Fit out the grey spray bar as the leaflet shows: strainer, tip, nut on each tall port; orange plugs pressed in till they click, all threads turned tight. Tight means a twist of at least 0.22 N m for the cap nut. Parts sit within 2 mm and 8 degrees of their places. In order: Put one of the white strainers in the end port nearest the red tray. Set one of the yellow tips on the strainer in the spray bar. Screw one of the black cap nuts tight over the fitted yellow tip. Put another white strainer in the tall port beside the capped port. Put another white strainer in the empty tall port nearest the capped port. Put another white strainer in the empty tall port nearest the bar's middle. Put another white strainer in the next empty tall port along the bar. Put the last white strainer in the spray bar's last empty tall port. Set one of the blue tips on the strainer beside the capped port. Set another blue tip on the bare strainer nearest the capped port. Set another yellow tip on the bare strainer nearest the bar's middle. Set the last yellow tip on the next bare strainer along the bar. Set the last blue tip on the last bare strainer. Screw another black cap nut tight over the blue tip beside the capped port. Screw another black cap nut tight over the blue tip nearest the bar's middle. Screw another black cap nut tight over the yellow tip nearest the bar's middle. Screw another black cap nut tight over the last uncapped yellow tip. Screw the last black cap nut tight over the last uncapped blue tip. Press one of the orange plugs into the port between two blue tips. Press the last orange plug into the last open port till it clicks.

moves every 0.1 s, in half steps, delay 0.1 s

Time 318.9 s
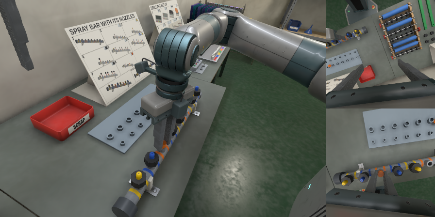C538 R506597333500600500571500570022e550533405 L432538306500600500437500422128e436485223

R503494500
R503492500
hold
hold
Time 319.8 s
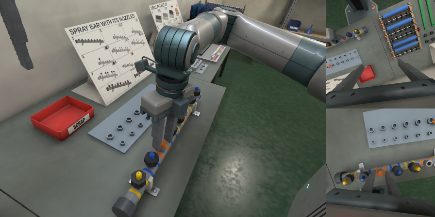C538 R506596333500600500571500570035e550532405 L432538306500600500437500422128e436485222

R502492501
R503476500
R502450501504504498500
R501428506511514496500
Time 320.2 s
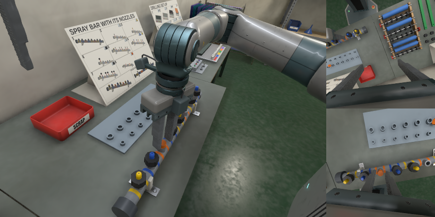C538 R506594333500600500571500570035e550531405 L432538306500600500437500422128e436485222

R500414520516524492500
R499410537520534490500e493404480
R498420562524538488503e505402484
R498438582527540488500e517396485
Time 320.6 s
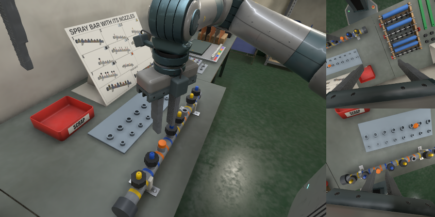C538 R505580337505600508580491559035e548520402 L432538306500600500437500422128e436485222

R496460595527540491500e521414489
R496478605529542492500e524420488
R493490611530540493500e520434487
R493496611532540494500e515436484
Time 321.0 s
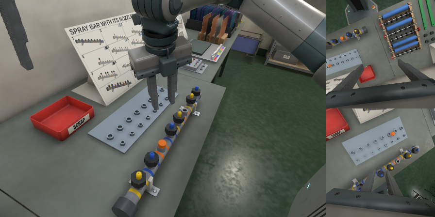C538 R504574352515597521590478537038e551504400 L432538306500600500437500422128e436485222

R493496611532538497500e509444482
R493496611534538498500e502456481
R492496612536538499500e498454476
R492498612536536499500e491466476
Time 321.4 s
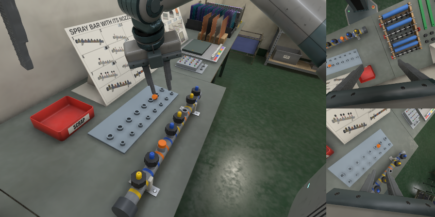C538 R503574371524591534595471511038e554494398 L432538306500600500437500422128e436484222

R492498612536536502500e487480480
R493498611536534502500
R493502611538534504500
R493512608539532505500
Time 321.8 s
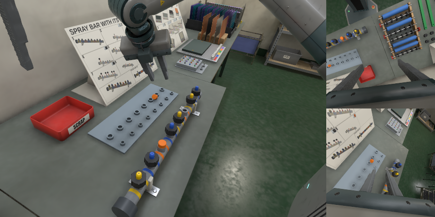C538 R501574389532583545595472485038e553490395 L432538306500600500437500422128e436485222

R495530599541532506500
R494552586540530508500
R495574566541528509500
R496588545541526509500
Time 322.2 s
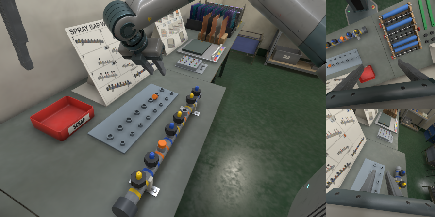C538 R500579406539573556590480462038e548494394 L432538306500600500437500422128e436485222

R499592524537522508500
R501584508532518507500
R502568501527514508500
R501554498522512507500
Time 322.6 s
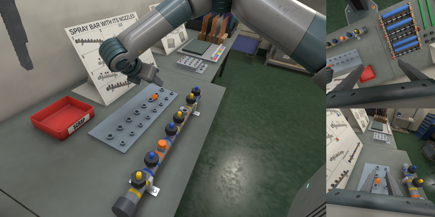C538 R499594410544563564585493448038e539505391 L432538306500600500437500422128e436485222

R503538500516508505500
R503522500
hold
hold
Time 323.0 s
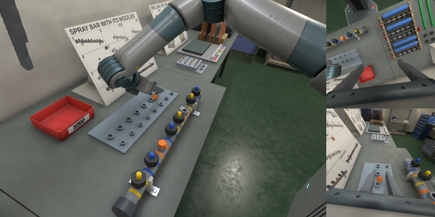C538 R499600410546558568583500444038e534511389 L432538306500600500437500422128e436485222

hold
R503508500
R503518502
R503530502
R503534502
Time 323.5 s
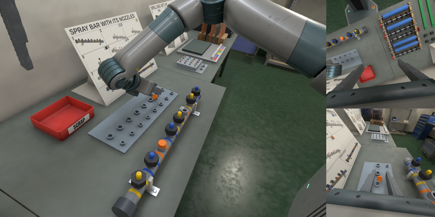C538 R500601410546558568583500444038e534513389 L432538306500600500437500422128e436485222

R503532500e488520493
R503526500e489518494
R501518498
R503512500
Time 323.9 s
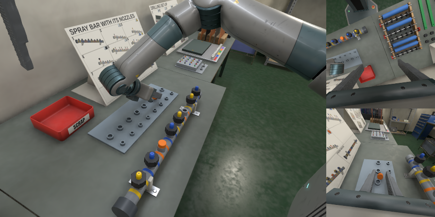C538 R500607410546558568583500444038e532516389 L432538306500600500437500422128e436485222

R503508500
hold
hold
R503498500500500500463
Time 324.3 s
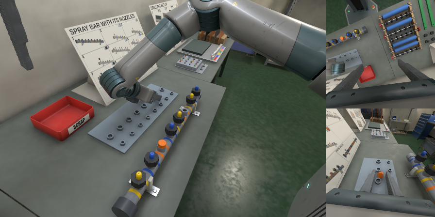C538 R500609410546558568583500444038e532517389 L432538306500600500437500422128e436485222

hold
hold
hold
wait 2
R503484500
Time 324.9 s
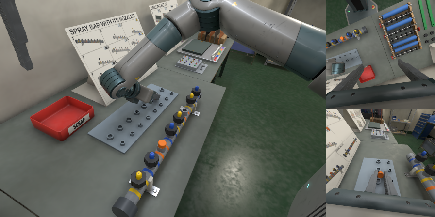C538 R500609410546558568583500444022e532517389 L432538306500600500437500422128e436485222

R503466500499498502500
R503442500490496500500
R502426501480492500500
R503414500470488500500
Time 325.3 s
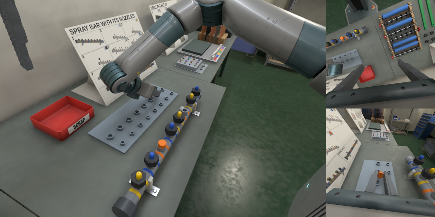C538 R500603410545559567584499445022e533514389 L432538306500600500437500422128e436485222

R504408498463484502500
R506404495460480502500
R511406488458478503500
R519412475459476504500
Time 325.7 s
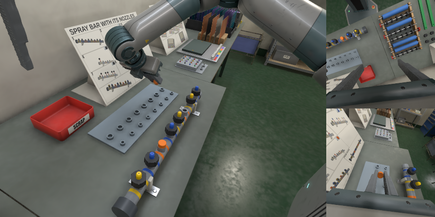C538 R500588410538572557589489455022e545502395 L432538306500600500437500422128e436485222

R530422460458476506500
R543438447460476507500
R551456436460476507500e591472532
R556474430461474508500
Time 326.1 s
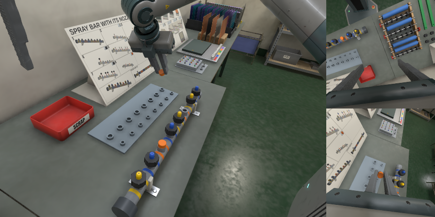C538 R505576403528586543594483471022e560493401 L432538306500600500437500422128e436485222

R558486424461474508500
R559496422463472509500
R559502422464472511500
R560512425463472512500
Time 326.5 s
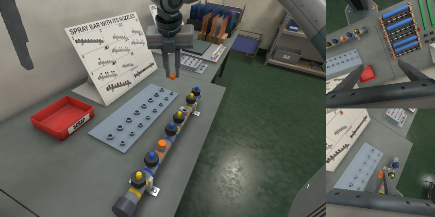C538 R514574391518594528598484490022e576491406 L432538306500600500437500422128e436485222

R556522427465472513500
R550540435466472515500
R541552446469472514500e571556532
R528556463472476514500e558558526
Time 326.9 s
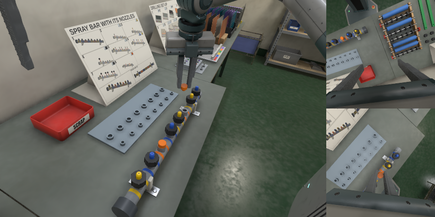C538 R523578380507599512599492509022e590496412 L432538306500600500437500422128e436485222

R516550479479482511500e549548522
R507532490487490507500
R504516495
hold
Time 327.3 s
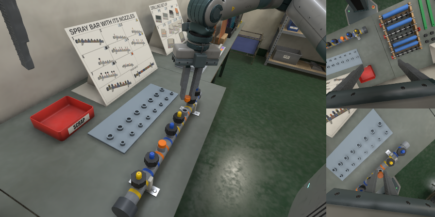C538 R525586377500600501598500519022e599504416 L432538307500600500437500422128e436485222

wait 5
R500500497
hold
hold
hold
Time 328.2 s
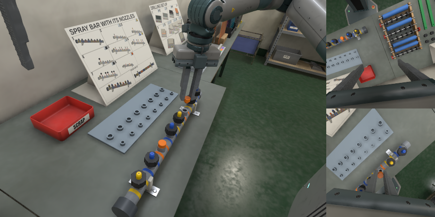C538 R525586377500600500598500519022e599505416 L432538306500600500437500422128e436485222

R502510497
R502522497
R502532497500498500500
R502534497
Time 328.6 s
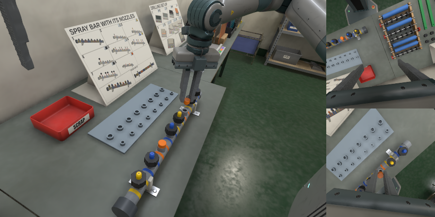C538 R525588376500600500598500519022e599506416 L432538306500600500437500422128e436485222

R501530498
R501526498
R501520498
R501516498
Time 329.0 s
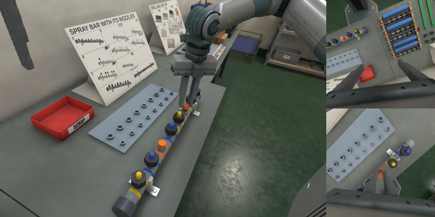C538 R525594376500600500598500520022e598509417 L432538306500600500437500422128e436485222

R501512498
R501510498
R501508498
hold
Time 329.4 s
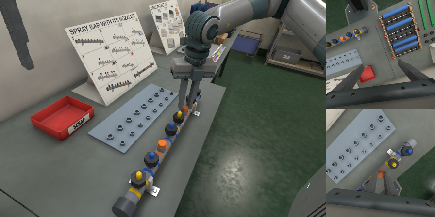C538 R525596376500600500598500520022e597510417 L432538306500600500437500422128e436485222

hold
R501506498
R501510498
R501516498
R501522498
R501524498
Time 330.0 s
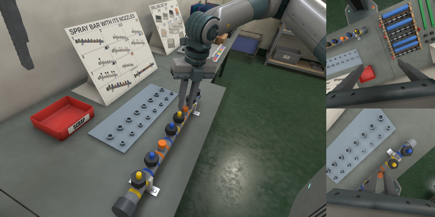C538 R525596376500600500598500520022e597510417 L432538306500600500437500422128e436485223

hold
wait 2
R501514498
R501506498
R501498498
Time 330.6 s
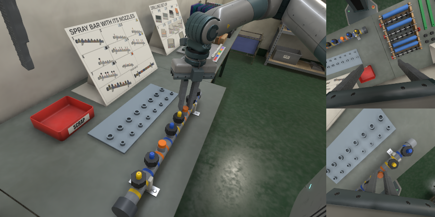C538 R525596376500600501598500520022e597511417 L432538306500600500437500422128e436485223

R501492498
hold
hold
hold
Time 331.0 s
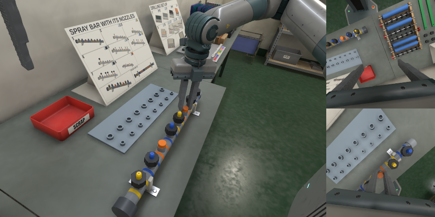C538 R525596376500600500598500520022e597511417 L432538307500600500437500422128e436485223

hold
hold
R500492497499500502513
hold
hold
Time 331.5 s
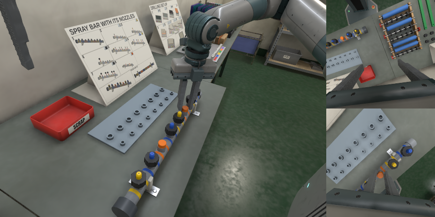C538 R525596376500600500598500520035e597510417 L432538306500600500437500422128e436485222

hold
R503492500
R503474500
R501452498e503472492
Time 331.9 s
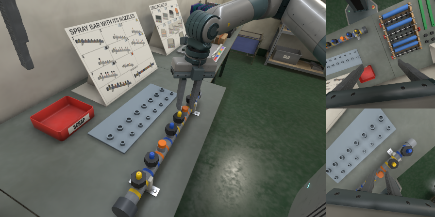C538 R525595376500600500598500520035e598510417 L432538306500600500437500422128e436485222

R501434498
R501416498
R501400498
R501390498500500500540
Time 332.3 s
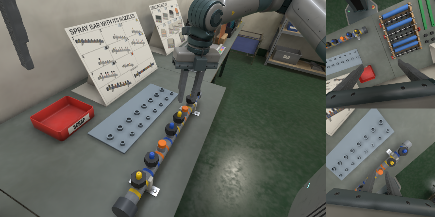C538 R525586376499600500598501520035e600505416 L432538306500600500437500422128e436485222

R502390497500500500540e509448482
R502400497500500497540
R502414497500500497540
R501430498500500500540
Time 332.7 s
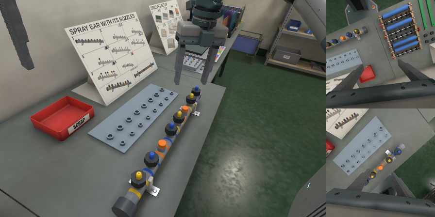C538 R525568376499600500598501520084e602497413 L432538306500600500437500422128e436485222

R501448498500500500516
R501464498
hold
hold
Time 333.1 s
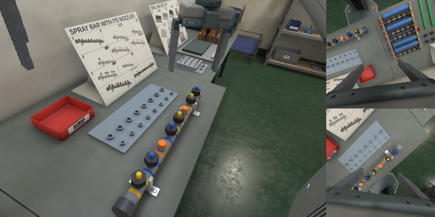C538 R525559376500600500598500520128e603493412 L432538306500600500437500422128e436485222

hold
hold
hold
hold
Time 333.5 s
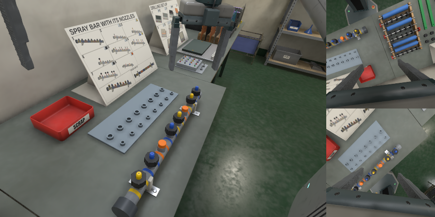C538 R525558376500600500598500520128e603492412 L432538306500600500437500422128e436485222

hold
hold
hold
hold
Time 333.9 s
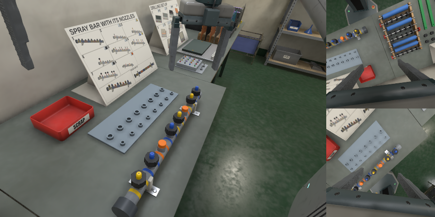C538 R525558376500600500598500520128e603492412 L432538306500600500437500422128e436485222

done
